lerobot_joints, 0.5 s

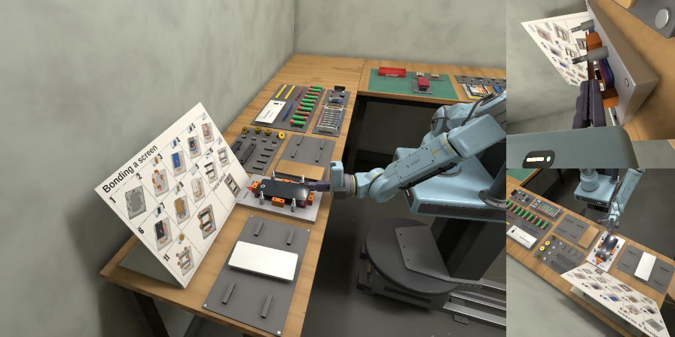R joints -82 57 -45 122 -148 58 94, 537 324 44, 99 4 -10, -10 3 -99, 1. Torso joints 425. Base. Camera 582 1012 619, 15 -79 -60, -99 -17 -3
{"j1.pos": -81.8, "j2.pos": 56.7, "j3.pos": -45.3, "j4.pos": 121.7, "j5.pos": -148.3, "j6.pos": 57.7, "j7.pos": 93.6, "grip.pos": 1, "t1.pos": 425.4, "forward.pos": 0.0, "left.pos": 0.0, "turn_left.pos": 0.0}

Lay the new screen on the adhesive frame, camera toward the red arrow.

{"j1.pos": -81.3, "j2.pos": 57.2, "j3.pos": -45.1, "j4.pos": 121.3, "j5.pos": -148.6, "j6.pos": 58.0, "j7.pos": 93.9, "grip.pos": 0, "t1.pos": 425.4, "forward.pos": 0.1, "left.pos": 0.0, "turn_left.pos": 0.0}
